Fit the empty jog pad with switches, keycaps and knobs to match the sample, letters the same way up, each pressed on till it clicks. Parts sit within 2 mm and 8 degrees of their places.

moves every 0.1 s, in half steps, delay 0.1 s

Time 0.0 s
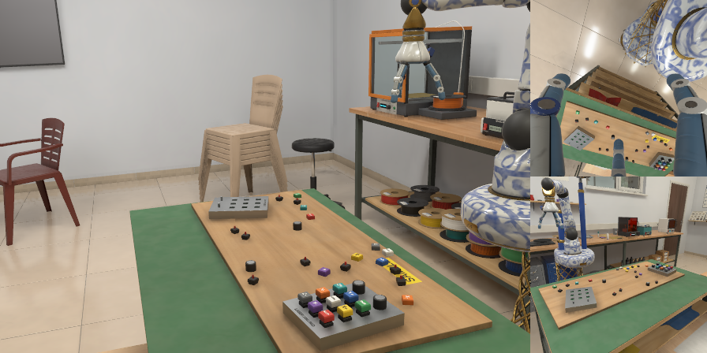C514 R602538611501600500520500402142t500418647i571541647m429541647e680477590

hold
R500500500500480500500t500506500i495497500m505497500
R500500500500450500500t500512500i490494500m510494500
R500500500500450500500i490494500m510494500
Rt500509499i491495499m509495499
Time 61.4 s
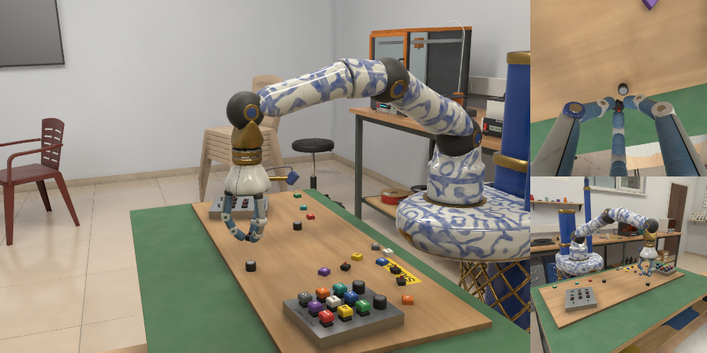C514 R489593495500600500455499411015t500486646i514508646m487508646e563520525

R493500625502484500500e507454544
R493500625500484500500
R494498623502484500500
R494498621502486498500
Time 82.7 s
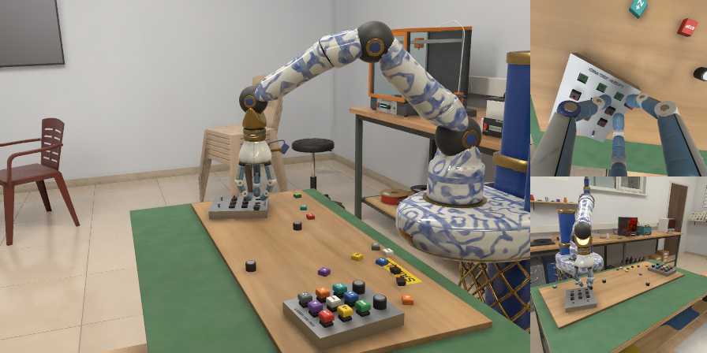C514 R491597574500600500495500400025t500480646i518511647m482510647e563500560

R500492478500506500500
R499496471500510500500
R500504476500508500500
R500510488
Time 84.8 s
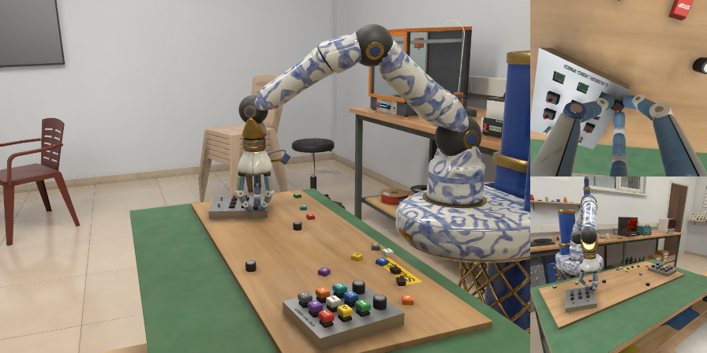C514 R491602568500600500490500401017t500484647i514508648m485510648e562502557

hold
Ri492495496m508493496
hold
Ri493494496
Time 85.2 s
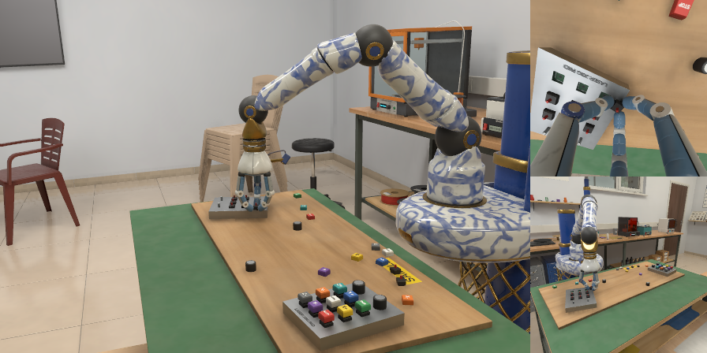C514 R491602568500600500490500401016t500484647i513508646m486510647e562502557

R502496502
R502482502e505496493
R501468504
R500474510500496500500
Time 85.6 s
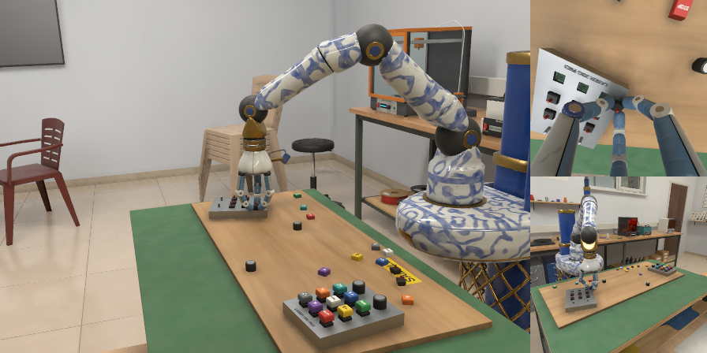C514 R491601569500600500490500401015t500485646i513507646m486509647e562502556

R500488522500492498500
R500496526500492498500
R500500522500492500500
R502502514
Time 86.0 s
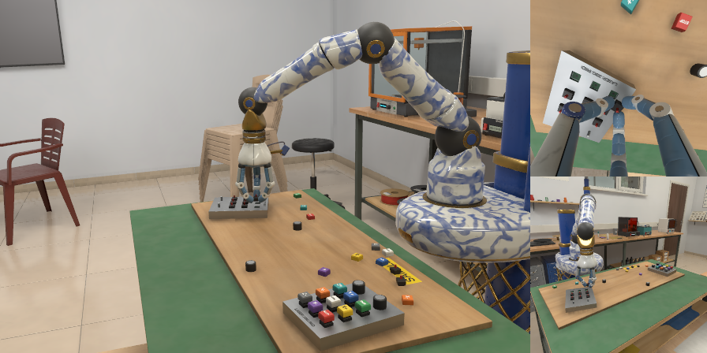C514 R491598573500600500494500400015t500485646i513507646m486508647e563501558

hold
R500500500
hold
hold
R500500500
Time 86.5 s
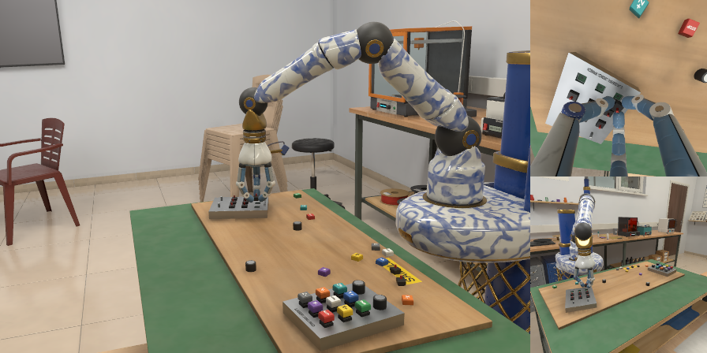C514 R491598574500600500496500400015t500485646i513507646m486508647e563501559

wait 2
R502510500500488502500
R502520500502480502500
R502520500502484502500
R500514500500494500500
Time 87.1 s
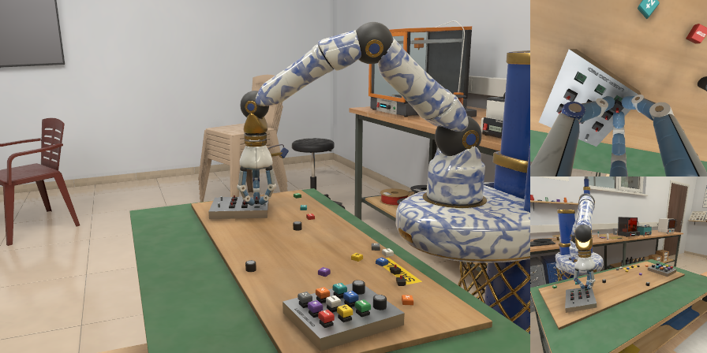C514 R491601574499600500505500400015t500485646i513507646m486508647e563501559

R500506500
R500504500
hold
hold
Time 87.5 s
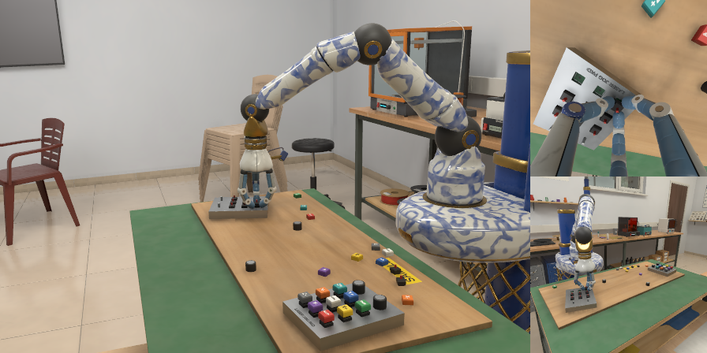C514 R491602574499600500507500400015t500485646i513507646m486508647e562501560

R500502500
hold
hold
Rt500503499i497498499m504497498
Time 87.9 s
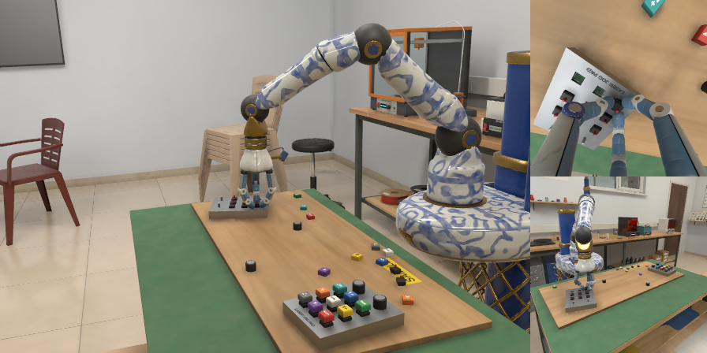C514 R491602574499600500507500400015t500485646i513507646m486508647e562501560

Rt500501500i499500500m500500501
Rt500499500i501501500m499501500
Rt500498500i502501500m498501500
Rm498501500
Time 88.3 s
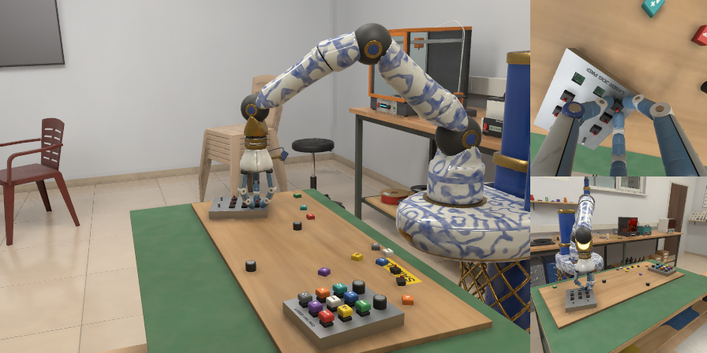C514 R491602574499600500507500400017t500483647i514507647m485509647e562501560

Rt500497500i503501500m497502500
Rt500497500i503502500
Rm497502500
hold
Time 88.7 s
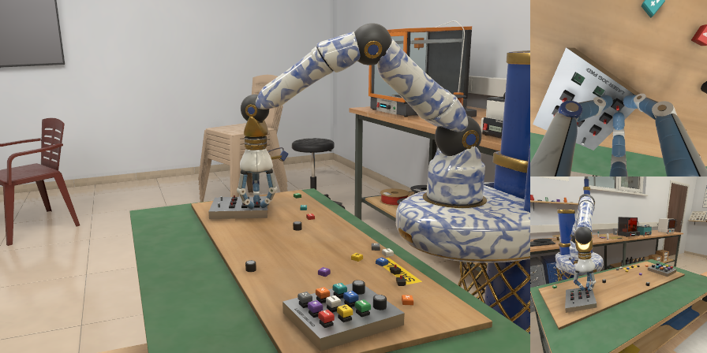C514 R491602574499600500507500400021t500481646i516508646m484510646e562501560

Rm497501501
R500490500
R500472502500500498500
R500468502m501500500
hold
